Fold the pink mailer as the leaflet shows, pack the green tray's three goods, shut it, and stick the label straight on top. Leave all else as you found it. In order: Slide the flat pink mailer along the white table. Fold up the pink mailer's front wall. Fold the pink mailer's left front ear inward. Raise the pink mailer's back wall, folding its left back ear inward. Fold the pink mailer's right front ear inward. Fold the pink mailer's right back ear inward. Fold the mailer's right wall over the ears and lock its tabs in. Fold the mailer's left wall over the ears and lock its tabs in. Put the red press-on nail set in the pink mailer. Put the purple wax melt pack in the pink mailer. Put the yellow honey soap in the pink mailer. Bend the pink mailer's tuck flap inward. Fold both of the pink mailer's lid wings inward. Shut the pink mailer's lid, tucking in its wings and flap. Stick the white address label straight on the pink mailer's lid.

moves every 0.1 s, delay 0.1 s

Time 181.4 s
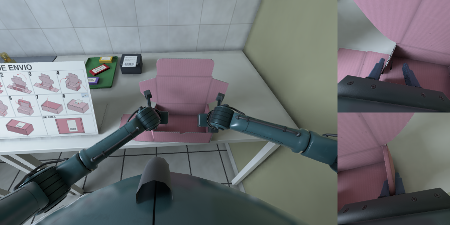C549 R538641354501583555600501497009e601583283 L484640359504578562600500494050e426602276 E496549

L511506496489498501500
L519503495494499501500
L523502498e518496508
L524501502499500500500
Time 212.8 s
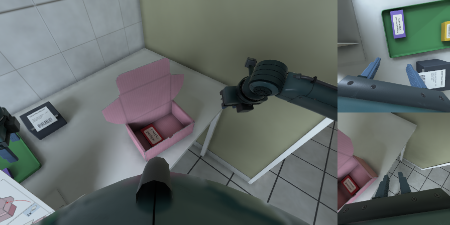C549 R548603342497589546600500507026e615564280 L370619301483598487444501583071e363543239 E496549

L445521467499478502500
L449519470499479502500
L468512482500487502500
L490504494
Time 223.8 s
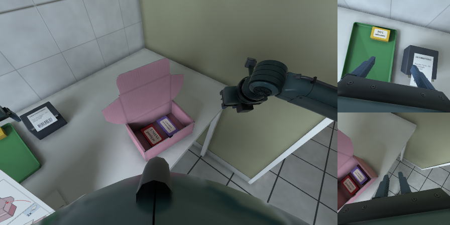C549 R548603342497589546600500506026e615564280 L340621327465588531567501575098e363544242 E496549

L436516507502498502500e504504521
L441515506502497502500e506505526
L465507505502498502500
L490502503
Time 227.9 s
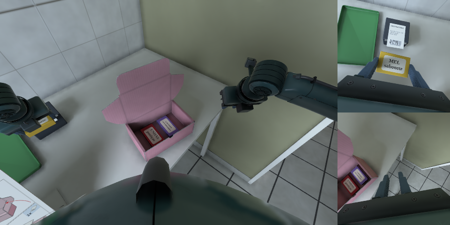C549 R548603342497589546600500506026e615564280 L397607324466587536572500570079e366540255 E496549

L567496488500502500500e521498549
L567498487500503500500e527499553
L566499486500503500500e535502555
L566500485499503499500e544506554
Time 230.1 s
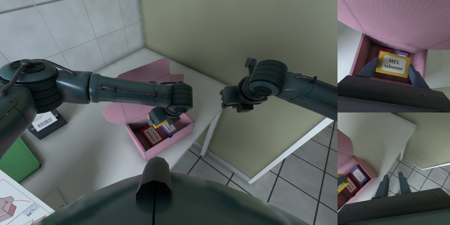C549 R548603342497589546600500506026e615564280 L488620342471587540581500559079e433552307 E496549

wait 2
L497520503
L495540506
L496541505
L498532503e506515497
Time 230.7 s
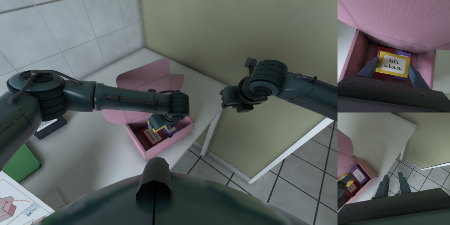C549 R548603342497589546600500506026e615564280 L486633343471587540581500559079e434560305 E496549

L499526501
L500521500500500500512
L500512500
hold
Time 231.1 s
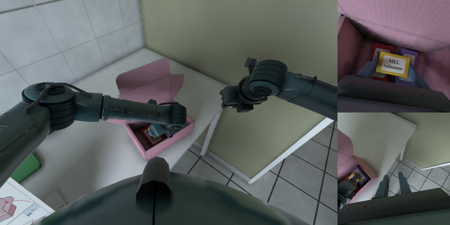C549 R548603342497589546600500506026e615564280 L486642344471587540581500559090e436564304 E496549

hold
hold
hold
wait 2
L503473496
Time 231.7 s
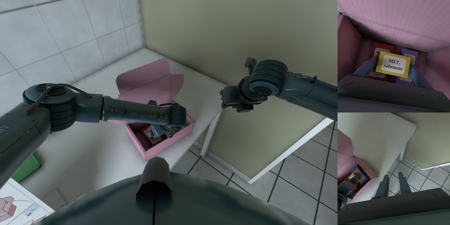C549 R548603342497589546600500506026e615564280 L486642344471587540581500559091e436564304 E496549

L504446492499502500500e490470507
L500440486498512500500e477462506
L493447480497524499500e464462501
L486458476495535499500
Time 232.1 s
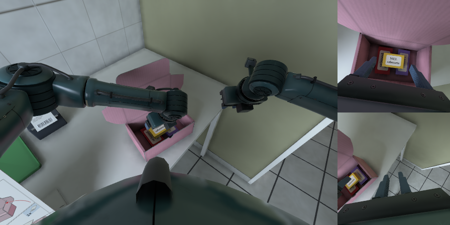C549 R548603342497589546600500507026e615564280 L485619338479588543590500543091e426549306 E496549

L483469475494539499500
L488483483496526499500
hold
L501500499500502500500
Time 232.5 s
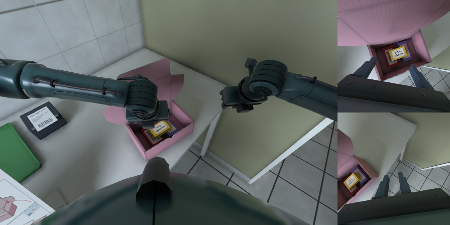C549 R548603342497589546600500506026e615564280 L481610331497591542600500507091e411543302 E496549

hold
hold
L499500500
B499497505
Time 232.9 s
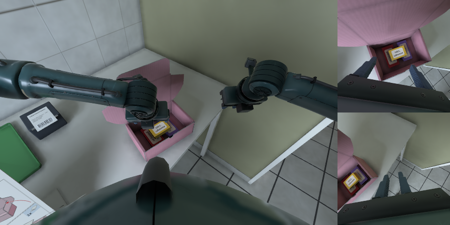C549 R548603342497589546600500506026e615564280 L481610331497590542600500506091e410543302 E496549

B498492514
B497486525
B495480535
B494475544
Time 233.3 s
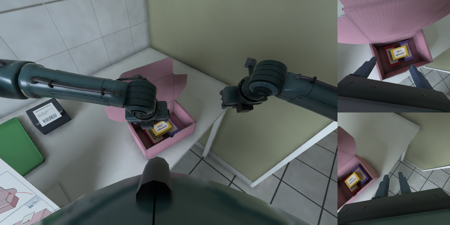C549 R548603342497589546600500506026e615564280 L481610331497591542600500506091e410543302 E496549

B494471550
B493469555
B493467560
B493465562
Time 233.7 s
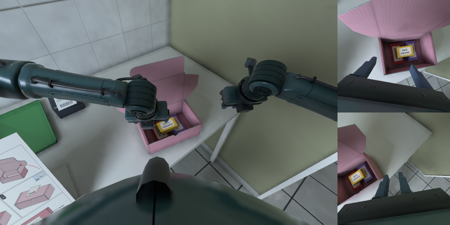C549 R548603342497589546600500506026e615564280 L481610331497590542600500506091e410543302 E496549

B493465562
B493466560
B493468557
B493470552
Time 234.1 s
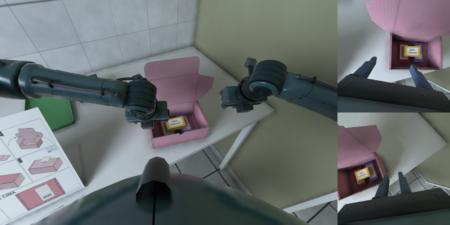C549 R548603342497589546600500506026e615564280 L481610331497590542600500506091e410543302 E496549

B494474546
B495479538
B496484529
B498490519
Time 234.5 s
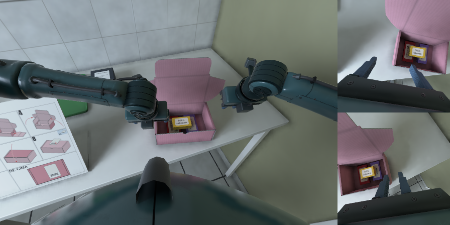C549 R548603342497589546600500506026e615564280 L481610331497590542600500506091e410543302 E496549

B499496508
hold
hold
hold
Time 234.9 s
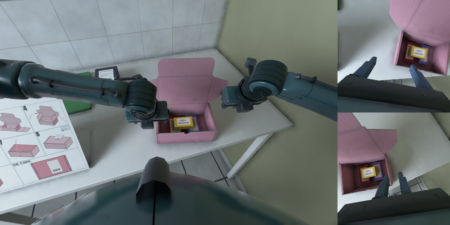C549 R548603342497589546600500506026e615564280 L481610331497591542600500506091e410543302 E496549

hold
R500492507491511509510 L493495511503515497460
R500484513481522517500 L485489522507530495460
R498480516478526520500 L481487526508535494460
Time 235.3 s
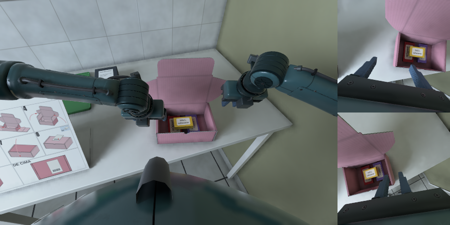C549 R548599345492594534599512489036e613564283 L478608335511588546599496484080e400541297 E496549

R499481515478526520500e492499511 L483487525507535494460e459491471
R500483513480523518500e494498508 L486488522507532494465e470489476
R500485512483520515500e489498513 L488489519506528495500e480488482
R499487511484518513500 L487491517506525496500e487492487
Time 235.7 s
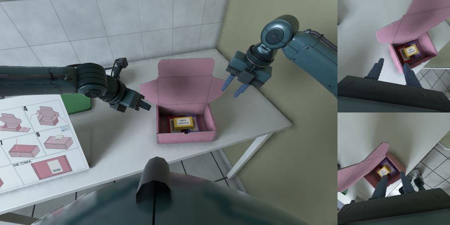C549 R548591351473596510582528450036e608563290 L471603345540582541579491439044e387537287 E496549

R499488510485517513500 L488491517506523496500e490501490
R500488510487517513500 L490491517505523496500e492514494
R500488510487517512500 L490492517505523496500e496525496
R499487511485518513500 L488492518506525495500e500535498
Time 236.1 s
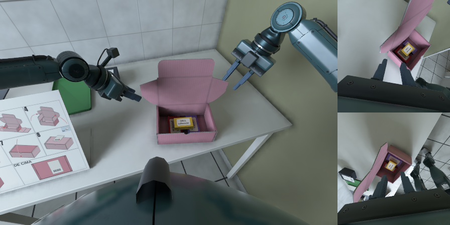C549 R547586356456590498560528425036e604563293 L466600353558576530553493415036e384543284 E496549

R499485512483519515500 L487490519506527495500e508537504
R499484513482521517500 L491491522506528495500e521530515
R499483514480524518500 L499492527506527495500
R493486518481523517500 L504494522505519496500
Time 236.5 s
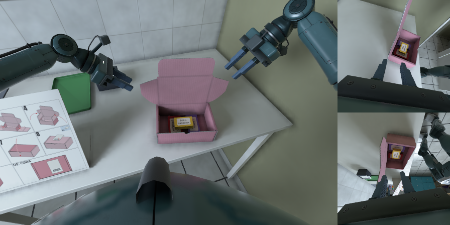C549 R547578361433574492526514404036e601563296 L463595363573568508513498401036e393555290 E496549

R481491524485519514500 L503497510503508499500
R479495521491512509500
R488498510496505504500
L500500501500500500500
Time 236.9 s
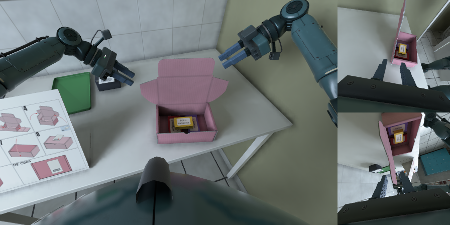C549 R541575369421562495506499400036e595563300 L463594365574567504506500400036e397555293 E496549

hold
R501500500
hold
hold
hold
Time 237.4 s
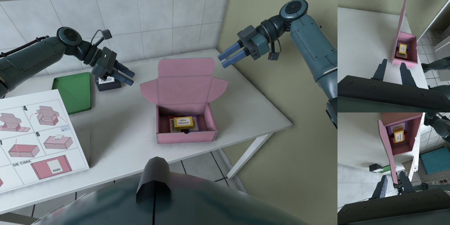C549 R541575369421561495506500400036e595563300 L463594366574567504506500400036e397555293 E496549

R486505503501500500500 L511511501498500500500
R473511505 L523522503495500500500
R471517503 L526526503
R476518500 L523522502
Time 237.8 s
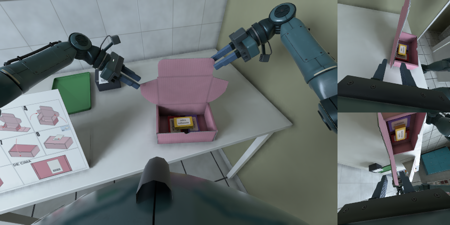C549 R532579370421562495506500400036e591566301 L471602366574567501506495400036e403559296 E496549

R486511499 L514513500
R496503499
hold
R500500500500500500464 L500500500500500500464
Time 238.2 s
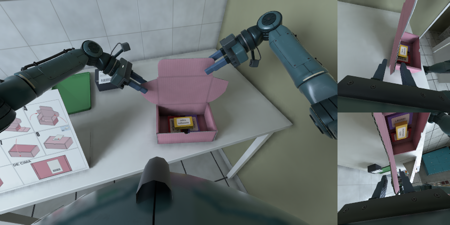C549 R528582370421562496506500400036e590568301 L475605366574567501506496400036e406561297 E496549

hold
hold
hold
hold
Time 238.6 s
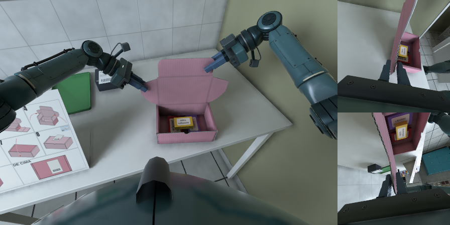C549 R528582370421562495506500400004e590568301 L475605366574567501506495400009e406561297 E496549

hold
hold
hold
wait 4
R500501496518499501500
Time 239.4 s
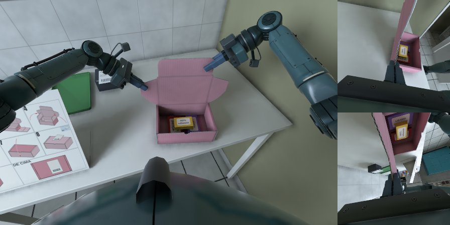C549 R528582370421562496506500400002e590568301 L475605366574567501505496400002e406561297 E496549

R500502491536499502500
R501504488543499502500e537526456
R500506489545498502500
R499508491546498502500
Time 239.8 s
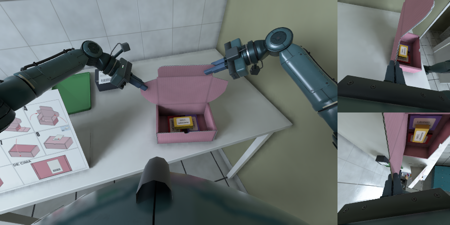C549 R528584366419550532504557418002e604579284 L475605367574567502506497400002e405561297 E496549

R498509491546497502500
R498509493544497501500
R497509494541497501500e479543466
R496509496539497501500e452556469
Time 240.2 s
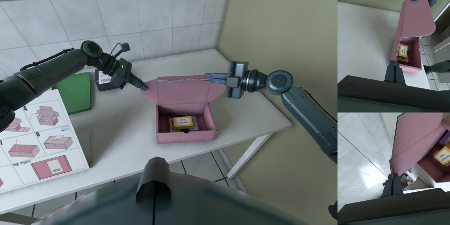C549 R529587364419517555500596471002e603594265 L474605366574567502505497400002e405561297 E496549

R496510497537497501500e430556476
R496511498537497501500e420544486
R497511500539497501500e419528500
R496512501540498501500e431512514
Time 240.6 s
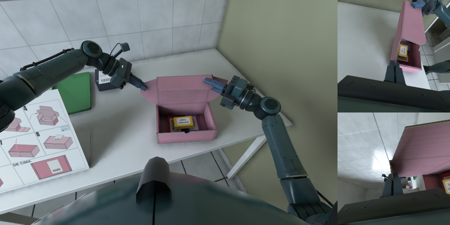C549 R530591364418482555497596527002e571614259 L475605366574567502506496400002e405561297 E496549

R495508501530499501500e460501516
R495504500513499500500e486499509
hold
hold
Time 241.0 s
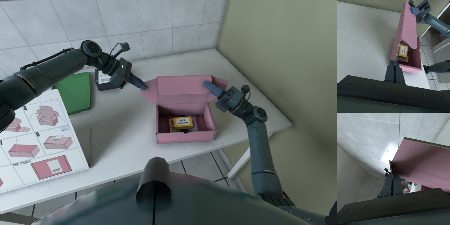C549 R529593364419467549496586551002e560614263 L474605367574567502506496400002e405560297 E496549

R497501499501499498534
hold
hold
hold
